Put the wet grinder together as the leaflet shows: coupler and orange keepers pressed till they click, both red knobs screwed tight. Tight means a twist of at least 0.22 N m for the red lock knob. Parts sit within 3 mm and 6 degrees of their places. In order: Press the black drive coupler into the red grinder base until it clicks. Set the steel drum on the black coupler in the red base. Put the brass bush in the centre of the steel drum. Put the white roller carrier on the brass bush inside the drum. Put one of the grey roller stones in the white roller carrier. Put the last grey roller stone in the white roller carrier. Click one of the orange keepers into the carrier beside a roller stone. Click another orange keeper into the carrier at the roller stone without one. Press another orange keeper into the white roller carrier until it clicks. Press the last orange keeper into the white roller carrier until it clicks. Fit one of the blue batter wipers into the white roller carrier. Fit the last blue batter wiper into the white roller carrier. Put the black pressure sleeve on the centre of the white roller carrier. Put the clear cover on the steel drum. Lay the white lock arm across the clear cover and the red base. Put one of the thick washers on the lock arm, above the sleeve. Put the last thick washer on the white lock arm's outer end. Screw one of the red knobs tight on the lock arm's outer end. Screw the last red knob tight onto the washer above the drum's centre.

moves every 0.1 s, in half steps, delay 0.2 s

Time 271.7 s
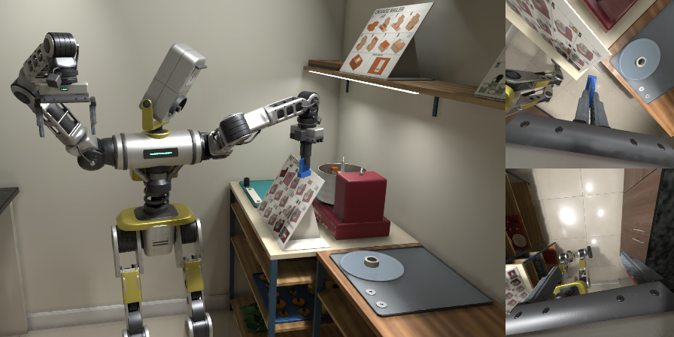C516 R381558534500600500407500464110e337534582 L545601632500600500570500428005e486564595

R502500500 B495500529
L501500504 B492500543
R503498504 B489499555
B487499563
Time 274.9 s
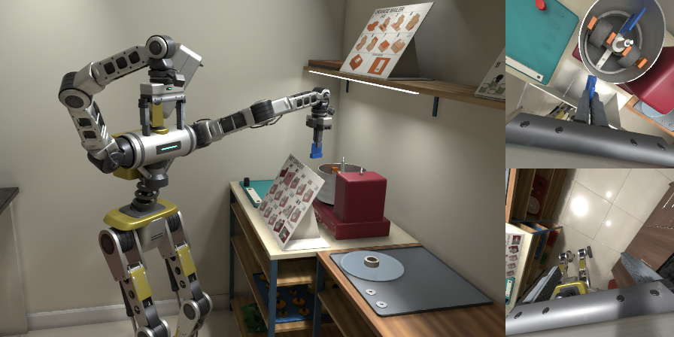C516 R440558548500600500440500420110e377534566 L572607716499600500545501411005e511564680

L530534499499530497500
L515530499500520500500
L506524500500512500500
L502518501500506500500
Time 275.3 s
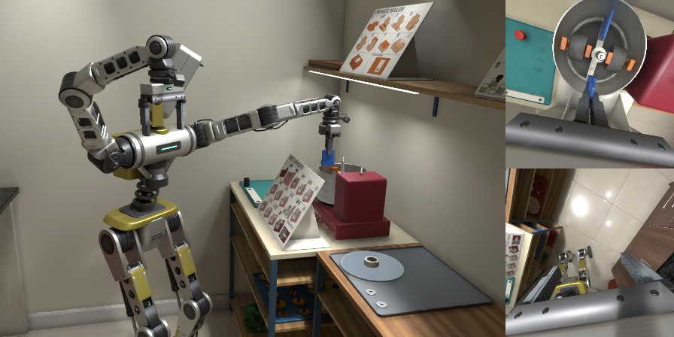C516 R440558548500600500440500420110e377534566 L580614716500600500524500403005e514569687

hold
hold
hold
hold
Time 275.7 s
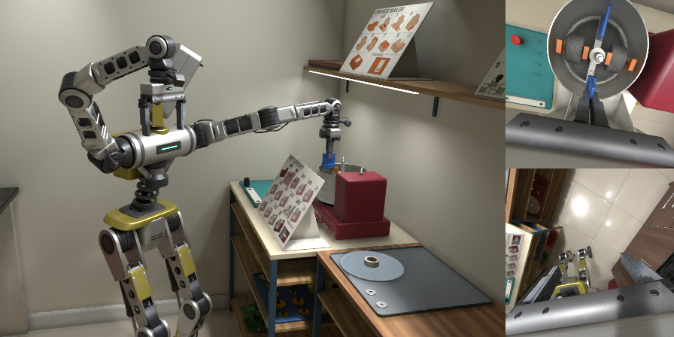C516 R440558548500600500440500420110e377534566 L580616716500600500521500402005e515570687

hold
L503518499500502500500
L505538498
L503558497
L501566498
L500562500
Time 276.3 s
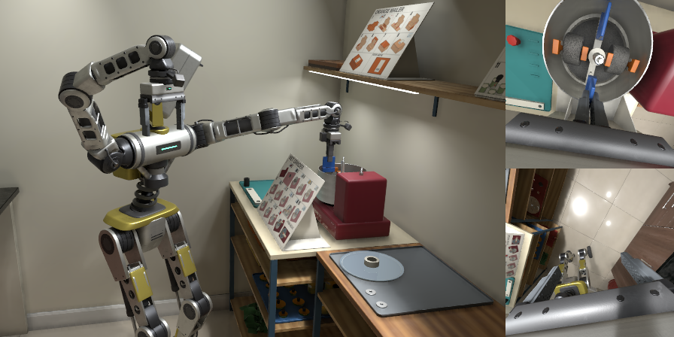C516 R440558548500600500440500420110e377534566 L581624715500600500520500402005e515574686

L500552500
L499538502
L500526500
L500520500
